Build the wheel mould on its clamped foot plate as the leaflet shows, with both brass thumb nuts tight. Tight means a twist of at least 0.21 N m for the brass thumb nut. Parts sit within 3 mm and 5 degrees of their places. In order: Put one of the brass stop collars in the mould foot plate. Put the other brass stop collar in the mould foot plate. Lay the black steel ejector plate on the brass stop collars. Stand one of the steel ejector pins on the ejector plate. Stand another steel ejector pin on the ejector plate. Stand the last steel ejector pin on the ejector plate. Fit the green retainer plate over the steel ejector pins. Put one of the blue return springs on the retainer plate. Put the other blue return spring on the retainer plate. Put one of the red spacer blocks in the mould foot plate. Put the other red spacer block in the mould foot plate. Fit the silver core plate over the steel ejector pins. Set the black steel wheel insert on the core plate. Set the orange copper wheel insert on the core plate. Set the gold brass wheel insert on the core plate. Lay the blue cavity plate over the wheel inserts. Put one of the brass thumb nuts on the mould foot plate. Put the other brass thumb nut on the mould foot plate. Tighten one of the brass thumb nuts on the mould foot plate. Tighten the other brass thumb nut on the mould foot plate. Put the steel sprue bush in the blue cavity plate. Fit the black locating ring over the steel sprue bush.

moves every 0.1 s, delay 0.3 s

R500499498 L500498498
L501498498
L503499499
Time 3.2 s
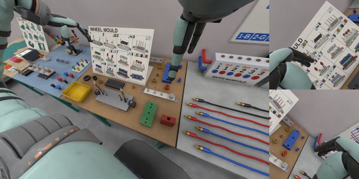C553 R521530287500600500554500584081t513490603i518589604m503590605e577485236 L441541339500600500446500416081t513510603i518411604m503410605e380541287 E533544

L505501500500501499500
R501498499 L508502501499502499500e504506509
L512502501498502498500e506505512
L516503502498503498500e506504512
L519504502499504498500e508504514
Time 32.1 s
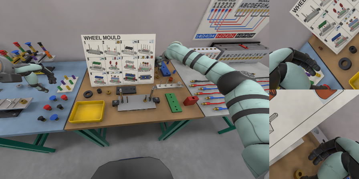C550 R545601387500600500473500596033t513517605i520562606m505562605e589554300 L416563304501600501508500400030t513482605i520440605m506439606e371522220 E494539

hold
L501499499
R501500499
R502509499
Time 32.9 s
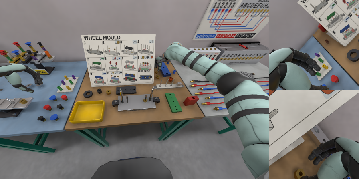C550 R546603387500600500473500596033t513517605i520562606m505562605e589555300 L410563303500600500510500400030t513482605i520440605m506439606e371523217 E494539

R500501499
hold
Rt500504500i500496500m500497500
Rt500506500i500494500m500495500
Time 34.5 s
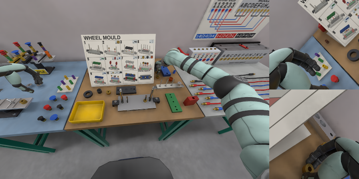C550 R546610387500600500473500596014t513524604i521550606m505552605e589559300 L410563303500600500510500400030t513482605i520440605m506439606e371523217 E494539

R503476485i498493498
R504468475m500494498e524480490
R505464466t502513496i498492497m500493497
R504464462t502515495i498491497m500492497
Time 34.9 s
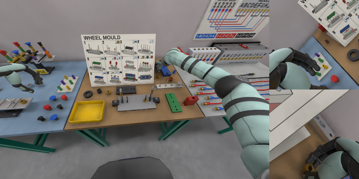C550 R546608386500600500473500596012t512527604i521550605m505552605e590558299 L410563303500600499510499400030t513482605i520440605m506439606e371523217 E494539

R500467461
R492472460
R484476460
R476481461
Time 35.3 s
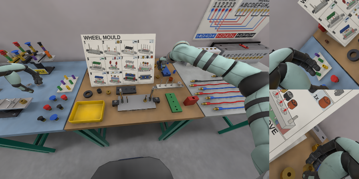C550 R548594373500600501473499596011t513527604i520550605m505552605e603549293 L410562303500600500510500400030t513482605i520440605m506439606e371523217 E494539

R470484462499500500500
R466488463
R464491464
R461493465
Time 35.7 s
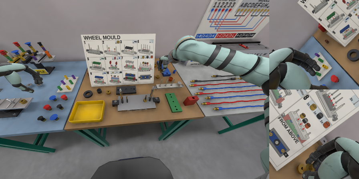C550 R540583354500600501473499596011t513527604i520550605m505551605e608540289 L410562303500600499510499400030t513482605i520440605m506439606e371523218 E494539

R460495467
R460497468
R460498468
R460501468
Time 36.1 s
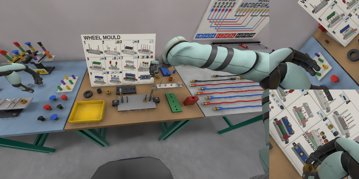C550 R525580340500600501473499596011t513527604i520550605m505551605e603538292 L410562303500600499510499400030t513482605i520440605m506439606e371523218 E494539

R461504469
R464508471
R469513475
R480518483
